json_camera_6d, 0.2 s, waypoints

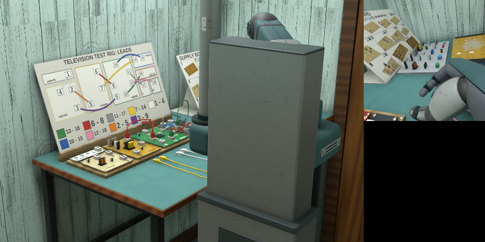R 173 -11 2052, -61 38 70, 67 -22 71, 12, tips 15 28 124, 15 66 125, 6 44 74. Base. Camera 698, 0 -95 -31
{"arm": {"position": [0.173, -0.011, 2.052], "rotation": [-0.427, -0.896, 0.119, 0.669, -0.224, 0.709], "gripper": 0.012, "thumb": [0.015, 0.028, 0.124], "index": [0.015, 0.066, 0.125], "middle": [0.006, 0.044, 0.074]}, "base": [0.000, 0.000, 0.000]}

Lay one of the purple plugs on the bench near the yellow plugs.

{"arm": {"position": [0.182, 0.009, 2.061], "rotation": [-0.410, -0.905, 0.115, 0.682, -0.220, 0.698], "gripper": 0.012, "thumb": [0.015, 0.028, 0.124], "index": [0.015, 0.066, 0.125], "middle": [0.006, 0.044, 0.074]}, "base": [-0.001, 0.000, -0.001]}
